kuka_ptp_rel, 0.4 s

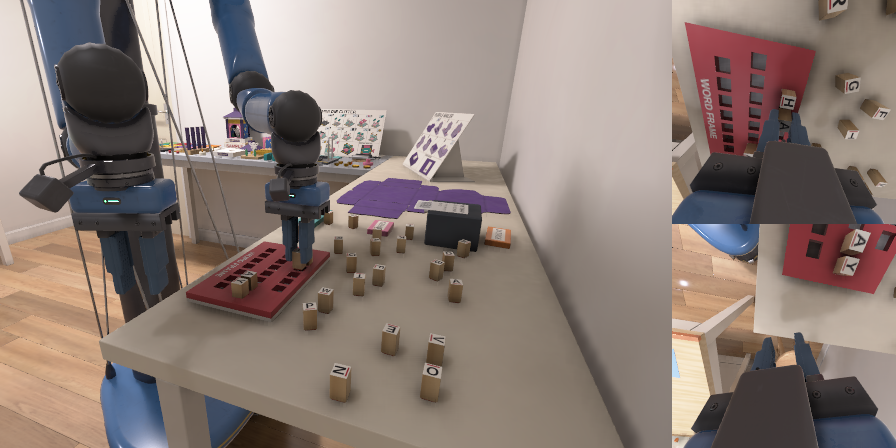R joints 30 3 111 0 -113 -143, 391 -396 82, 0 0 -100, 92 39 0, 30. L joints -44 37 53 0 -90 136, 491 -176 49, 0 0 -100, 100 3 0, 17. Torso joints 711. Base. Camera 752 -658 289, -35 88 -32, 93 38 2

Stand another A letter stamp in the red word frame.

R: PTP_REL {A1 -0.03, A2 0.35, A3 -0.68, A4 -0.01, A5 0.17, A6 0.02}
L: PTP_REL {A1 0.23, A2 1.12, A3 -4.40, A4 0.26, A5 3.10, A6 -0.33}
L: GRIP(0.0)
